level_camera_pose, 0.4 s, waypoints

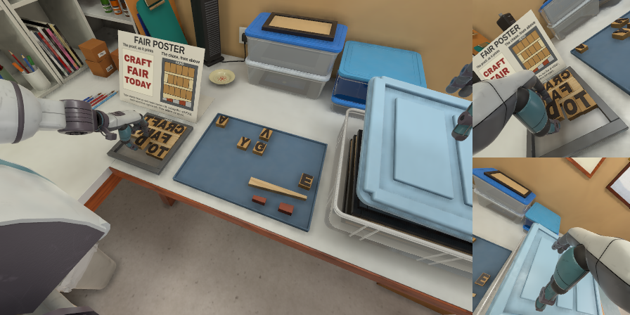R 421 267 321, 0 100 0, 50 0 87, 119, tips 21 -14 152, 30 130 154, 6 130 155. L -364 616 551, 3 100 6, -38 7 -92, 28, tips 21 -24 153, 22 -90 155, 9 -55 79. Camera 1466, 0 80 60, 100 0 0
R605567330500600500550500587119t500500500i500500500m500500500 L409654388503600506462507408028t500500500i500500500m500500500

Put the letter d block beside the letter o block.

L409659387509597521463522410013t501487498i502512498
